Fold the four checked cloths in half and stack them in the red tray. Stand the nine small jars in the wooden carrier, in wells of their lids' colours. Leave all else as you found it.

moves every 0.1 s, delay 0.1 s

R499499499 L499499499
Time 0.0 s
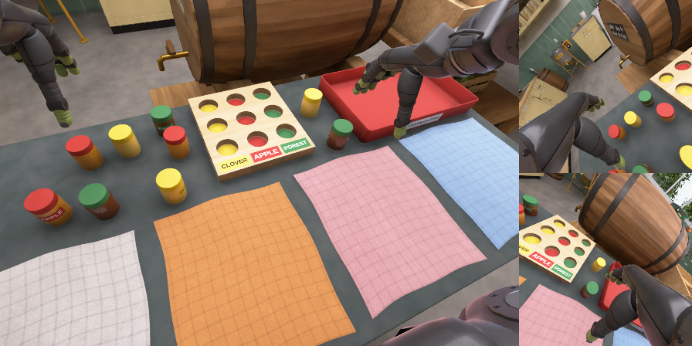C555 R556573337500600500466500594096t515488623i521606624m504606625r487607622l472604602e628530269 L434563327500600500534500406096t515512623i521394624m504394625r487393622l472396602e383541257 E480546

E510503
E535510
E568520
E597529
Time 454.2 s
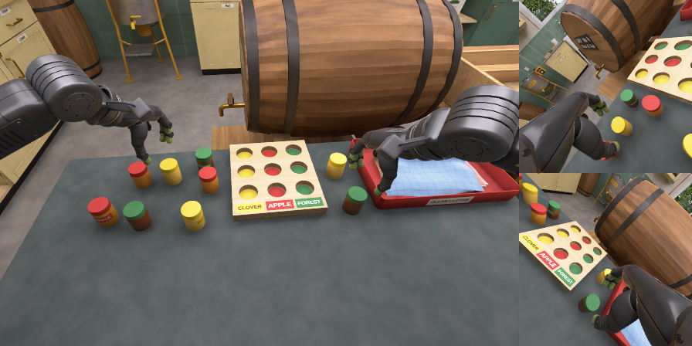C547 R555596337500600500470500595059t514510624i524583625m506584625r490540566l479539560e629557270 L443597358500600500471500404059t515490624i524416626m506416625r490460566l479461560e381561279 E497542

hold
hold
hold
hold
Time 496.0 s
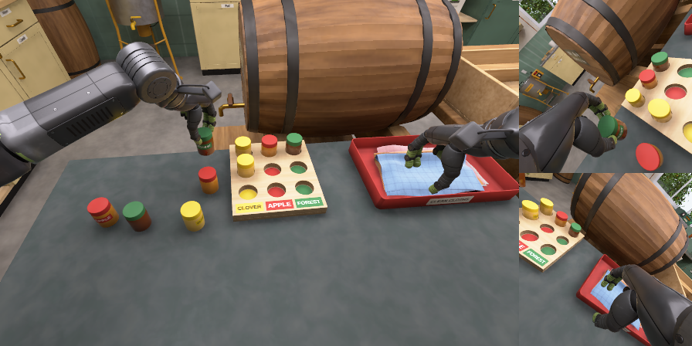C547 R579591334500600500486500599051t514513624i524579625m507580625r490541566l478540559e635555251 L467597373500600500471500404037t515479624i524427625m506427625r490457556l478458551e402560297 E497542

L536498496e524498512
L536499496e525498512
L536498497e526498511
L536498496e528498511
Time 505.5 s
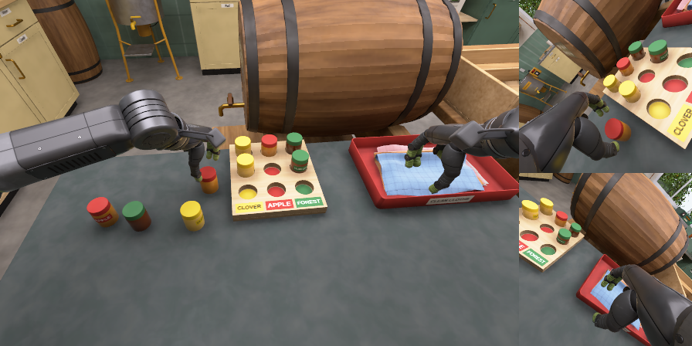C547 R579591334500600500486500599051t514513624i524579625m507580625r490541566l478540559e635555251 L468609356500600500471500404059t515490624i524416625m506416625r490460566l479461560e393562291 E497542

L500510499
L500508499
L499506499
L499503499
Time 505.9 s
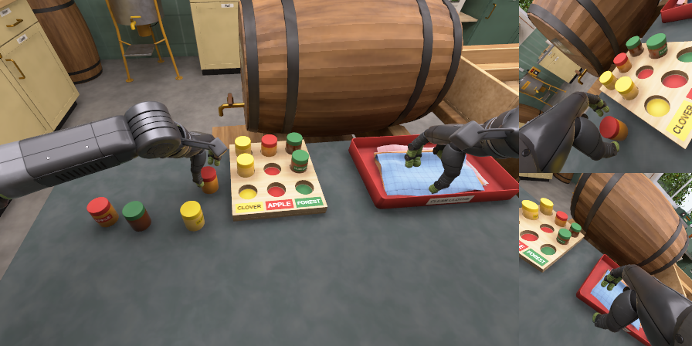C547 R579591334500600500486500599051t514513624i524579625m507580625r490541566l478540559e635555251 L468614356500600500471500404059t515490624i524416625m506416625r490460566l479461560e393564291 E497542

L499501499
hold
hold
L499499499
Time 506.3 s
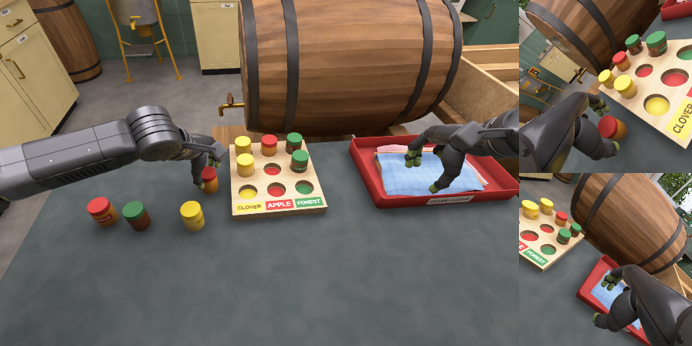C547 R579591334500600500486500599051t514513624i524579625m507580625r490541566l478540559e635555251 L468615356500600500471500404059t515490624i524416625m506416625r490460566l479461560e393565291 E497542

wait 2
Lt500493500i500506500m500505500
Lt500488500i500511500m500511500
Lt500487500i500512500m500512500
Lt501500500i499501500m500501500
Lt501495499i499501499m500501499r500500499l500500499
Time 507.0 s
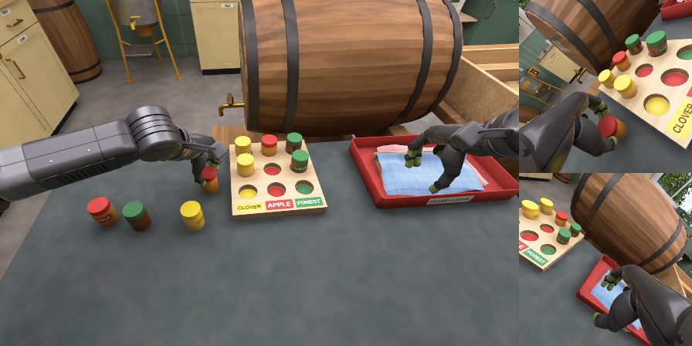C547 R579591334500600500486500599051t514513624i524579625m507580625r490541566l478540559e635555251 L468615356500600500471500404040t515481625i524426625m506425625r490460566l479461560e393565291 E497542

Lt501486497i499505499m500505498r500500497l500500497
Lt502478495i499511498m500510497l501500497
Lm500510498r500500497
Li499511498m500511497r500500497l501499498
Ll501500498
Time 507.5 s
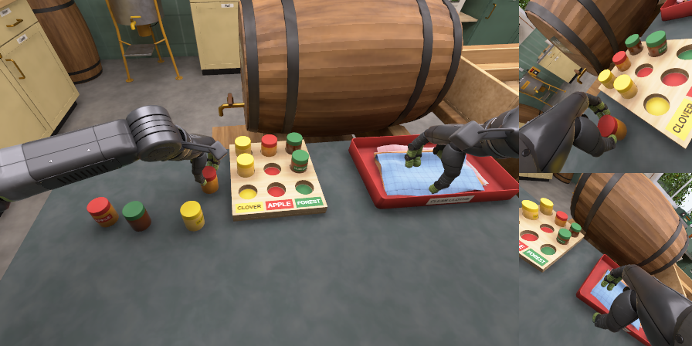C547 R579591334500600500486500599051t514513624i524579625m507580625r490541566l478540559e635555251 L468615356500600500471500404037t515478624i524426625m506426625r490460563l479461557e393565291 E497542

Lt500487497i499507499m500507498r500500497l500500498
Lr500500497l500500498
Ll500500498
Lr500499498l500499498
hold
